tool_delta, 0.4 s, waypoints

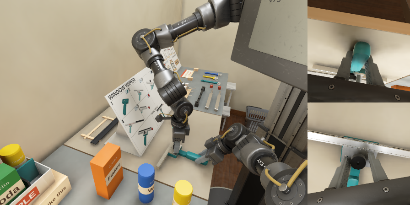R 111 561 574, 0 100 0, 7 0 100, 38. L 205 576 522, -50 82 27, -48 0 -88, 25. Base. Camera 594, 1 51 86, 100 -2 0

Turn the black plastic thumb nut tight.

R500499500501500398500 L500500500501500501476 B500500500
